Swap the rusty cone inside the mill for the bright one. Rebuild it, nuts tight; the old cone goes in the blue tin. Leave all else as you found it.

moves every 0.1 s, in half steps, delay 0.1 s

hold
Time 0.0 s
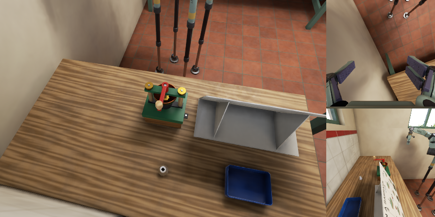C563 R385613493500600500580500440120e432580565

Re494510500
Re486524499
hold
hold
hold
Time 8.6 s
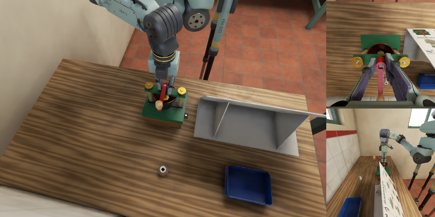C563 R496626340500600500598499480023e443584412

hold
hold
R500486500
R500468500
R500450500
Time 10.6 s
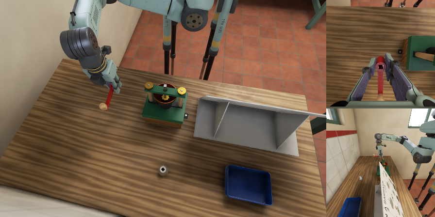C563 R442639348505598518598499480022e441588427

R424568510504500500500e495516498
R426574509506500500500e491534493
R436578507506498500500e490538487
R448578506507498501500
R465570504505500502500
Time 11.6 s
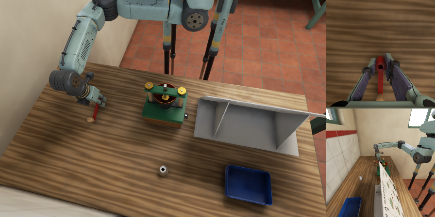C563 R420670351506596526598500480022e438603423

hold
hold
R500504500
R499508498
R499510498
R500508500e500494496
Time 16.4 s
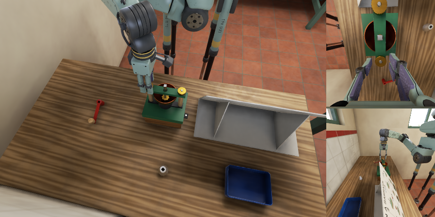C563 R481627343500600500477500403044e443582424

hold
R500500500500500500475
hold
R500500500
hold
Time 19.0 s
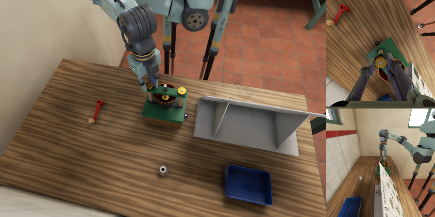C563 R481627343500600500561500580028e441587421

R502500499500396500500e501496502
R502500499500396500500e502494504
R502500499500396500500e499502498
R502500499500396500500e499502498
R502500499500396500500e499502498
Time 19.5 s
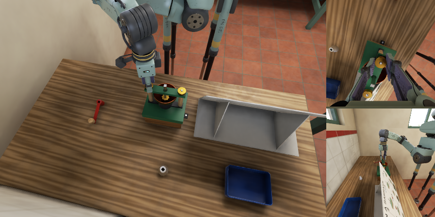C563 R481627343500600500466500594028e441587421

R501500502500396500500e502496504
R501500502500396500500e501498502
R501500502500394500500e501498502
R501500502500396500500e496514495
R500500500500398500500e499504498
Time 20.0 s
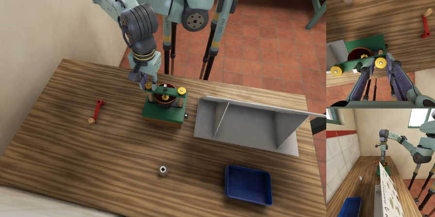C563 R481627343499600500403500523028e441588421

R500500500500402500500e498506496
R500500500500440500500
R500500500500480500500
hold
hold
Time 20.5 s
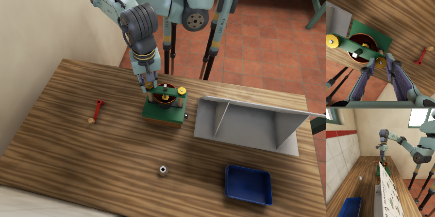C563 R482627343500600500403500476028e441590420

R500500500500500500510
R500500500500500500509
hold
hold
R500500500500524500500
R500500500500568500500e511466515
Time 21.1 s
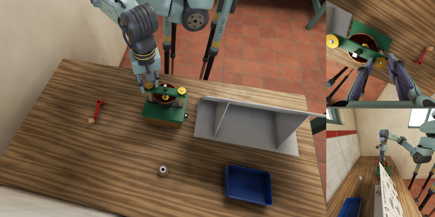C563 R482627343500600500402500479038e441589420

R500500500500596500500e517448521
R498498501500604500500
R500498500499606498500
R500500500499606498500e508480510
R500500500500606500500e500498500
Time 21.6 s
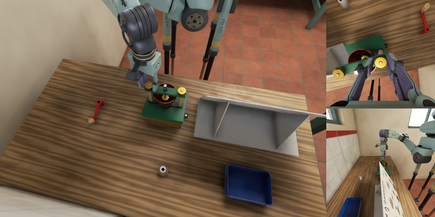C563 R481627343500600500424500565037e445578425

R500500500500608500500e503496501
R500500500500604500500e500500500
R500500500500604500500e500502500
R500500500500608500500e500500500
R500500500500606500500e497508497
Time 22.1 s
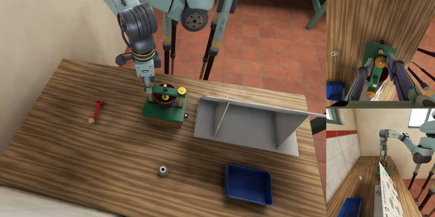C563 R481627343500600500515500599037e445578425

R500500500500606500500e497506497
R500502500500606500500e501498502
R500500500500608500500e500502500
R500500500500608500500e501498502
R500500500500606500500e500500500
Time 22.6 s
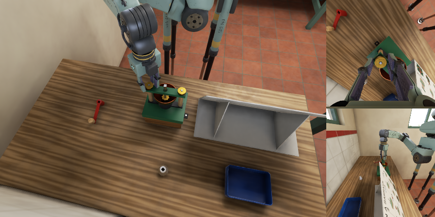C563 R481627343500600500592500539037e445579425

R500500500500606500500e500500500
R500500500499604498500e503496501
R500500500499608498500e500500500
R500500500500606500500e501496502
R500500500500608500500e500500500
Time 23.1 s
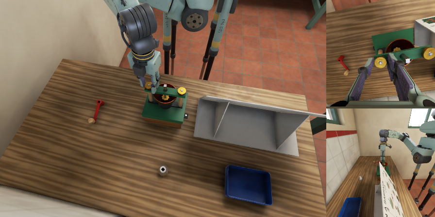C563 R481627343500600500582500442037e445578425

R500500500500606500500e497510497
R500500500500606500500e499502498
R500500500500606500500e498502501
R500500500500604500500e500500500
R500500500500606500500e503496501
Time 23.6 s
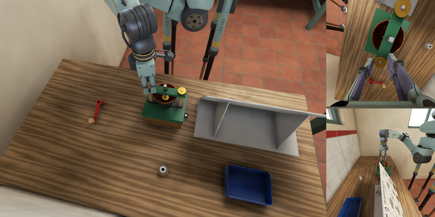C563 R481627343500600500484500401037e444579425

R500500500500606500500e498502501
R500500500499582498500e497506499
R500500500499540498500
hold
hold
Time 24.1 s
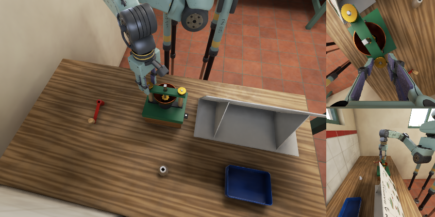C563 R481627343500600500433500426037e444579425

R500500500500500500482
hold
hold
hold
hold
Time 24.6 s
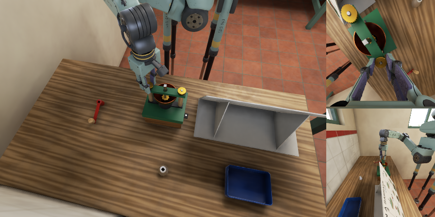C563 R481627343500600500433500426028e444579425

hold
hold
hold
R499500498501476502500
R499500498500432500500
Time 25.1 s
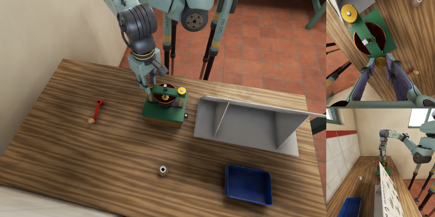C563 R481627343500600500434500425028e444580424

R499500498500402500500
R499500498498394501500e488534488
R499500498500394500500e495512498
R499500498500392500500e501496502
R499500498500392500500e500500500
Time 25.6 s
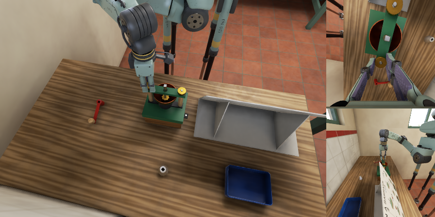C563 R481627343500600500520500402028e442587422

R499500498500392500500e501498502
R499500498500394500500e497508497
R500500500500392500500e499502498
R502500499500394500500e500498500
R502500499500394500500e500500500
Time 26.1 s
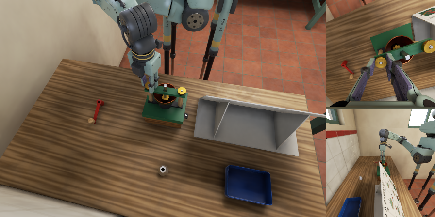C563 R481627343500600500594500465028e441587421

R502500499500392500500e501496502
R500500500500392500500e500500500
R500500500500392500500e501496502
R500500500500394500500e501496502
R500500500500392500500e500500500
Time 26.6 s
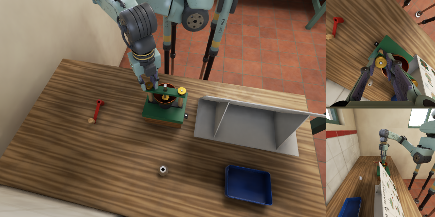C563 R481627343500600500579500562028e442587421

R500500500500392500500e498506496
R500500500500394500500e498506496
R500500500500392500500e503494501
R500500500500396500500e500500500
R500500500500392500500e501498502
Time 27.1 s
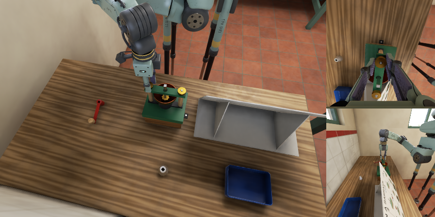C563 R481626343500600500489500599028e441587421

R500500500500392500500e501496502
R500500500500394500500e500500500
R500500500500394500500e499504498
R500500500500394500500e499504498
R500500500500394500500e495518493
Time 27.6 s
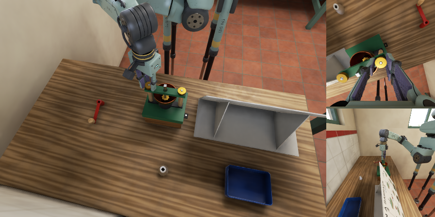C563 R481626343500600500410500543028e441587421

R498500501500392500500e497510497
R498500501500418500500e499504498
R500500500500464500500
R500500500500490500500
hold
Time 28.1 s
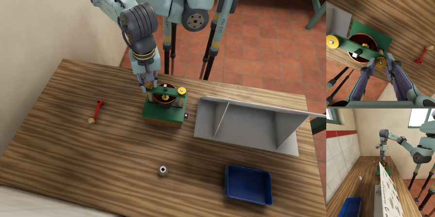C563 R482626343500600500403500477028e441590420

hold
R500500500500500500510
R500500500500500500509
hold
hold
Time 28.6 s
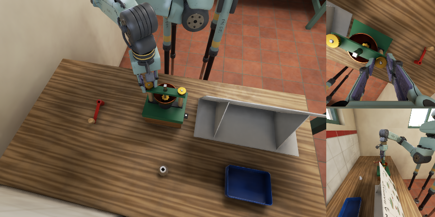C563 R481626343500600500403500476037e441590420

R500500500500524500500
R500500500500568500500e511466515
R500500500500598500500
R498498501500606500500e519448520
R500500500500606500500
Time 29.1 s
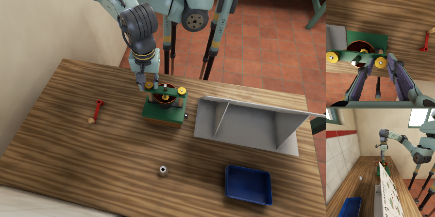C563 R482626343500600500405500530037e444581424

R500500500500604500500e508480508
R500500500500606500500e497504499
R499500498500606500500e500500500
R500500500500606500500e500500500
R500500500500608500500e497510497
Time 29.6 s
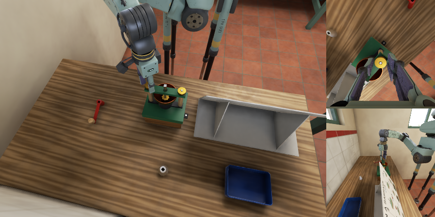C563 R481626343500600501474499597037e445578424

R500500500500608500500e499504498
R500500500500608500500e500502500
R500498500500608500500e500500500
R500500500500604500500e501496502
R500500500500608500500e500500500
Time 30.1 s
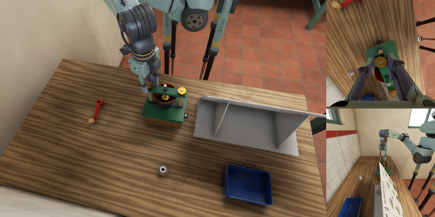C563 R481626343500600500569500572037e445579425

R500500500500604500500e501498502
R500500500500604500500e500500500
R500500500500608500500e500500500
R500500500500608500500e500502500
R500500500500606500500e497508497
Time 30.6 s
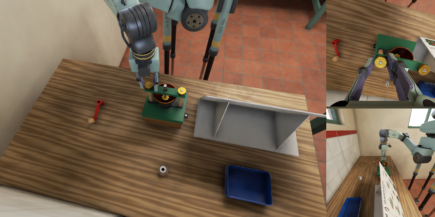C563 R481626343500600500598500480037e445579425

R500500500500608500500e497504499
R500500500500604500500e501496502
R500500500500606500500e500502500
R500500500499608498500e502496504
R500500500499608498500e501500502
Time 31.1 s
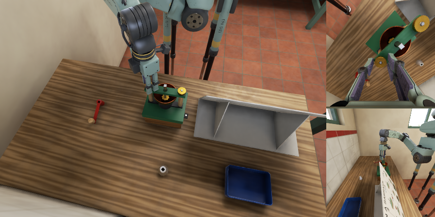C563 R481626343500600500534500406037e445579425

R500500500500606500500e500500500
R500500500500606500500e502496499
R500500500500608500500e499500498
R500500500500582500500e499502498
R500500500500540500500
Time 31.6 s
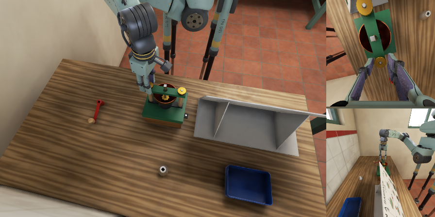C563 R481626343500600500440499420037e445578425

hold
hold
R500500500500500500482
hold
hold
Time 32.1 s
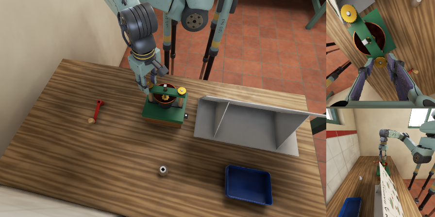C563 R481626343499600500432500426033e445578425

hold
hold
hold
hold
hold
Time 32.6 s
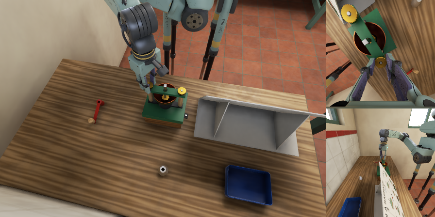C563 R481626343500600500432500426028e445578425

R499500498500474500500
R499500498500432500500
R499500498500404500500
R499500498500392500500e487538484
R499500498500390500500e495516493
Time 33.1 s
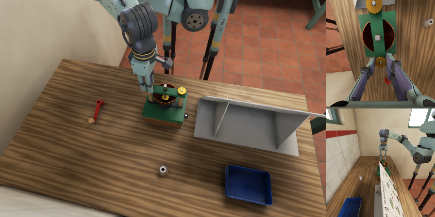C563 R481626343500600500490500401028e442586422

R499500498500392500500e501498502
R499500498500394500500e497506499
R500500500500392500500e499502498
R502500499500390500500e498506496
R502500499500394500500e500498500
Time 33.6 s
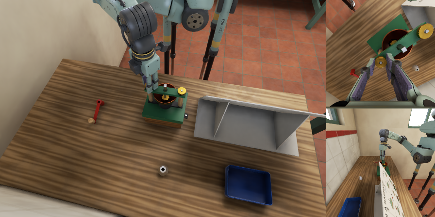C563 R481626343500600500579500438028e441587421

R502500499500392500500e502496499
R500500500500394500500e501500497
R500500500500394500500e502496499
R500500500500392500500e499502498
R500500500500394500500e502496499
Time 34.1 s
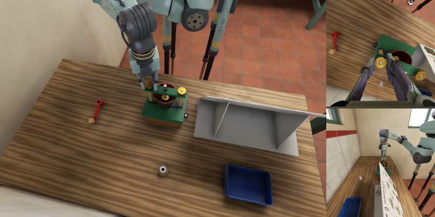C563 R481626343500600500590500545028e441587421

R500500500500392500500e498506496
R500500500500394500500e499502498
R500500500500394500500e502496499
R500500500500392500500e500498500
R500500500500392500500e502496499
